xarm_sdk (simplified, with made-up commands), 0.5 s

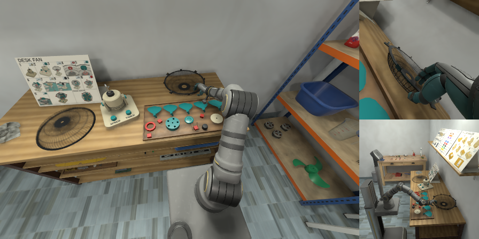R 651 -69 58, 47 21 -85, 78 34 52, 32, tips 13 17 104, 18 61 106, 3 61 105. Base. Head -9 53. Camera 14 147 607, 60 -9 -79, -15 -99 0
arm.set_servo_cartesian([651.3, -68.8, 58.2, 148.7, -0.2, 113.8])
arm.set_gripper_position(333)
arm.move_thumb(12.9, 17.2, 104.3)
arm.move_index(18.0, 61.3, 105.5)
arm.move_middle(3.3, 61.3, 105.3)
base.move(0.0, 0.0, 0.0)
head.move(-8.5, 52.6)

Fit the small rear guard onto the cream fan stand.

arm.set_servo_cartesian([668.5, -61.3, 27.4, 148.2, 0.1, 113.8])
arm.set_gripper_position(43)
arm.move_thumb(14.5, 40.5, 99.1)
arm.move_index(17.4, 43.5, 101.6)
arm.move_middle(3.4, 51.4, 102.8)
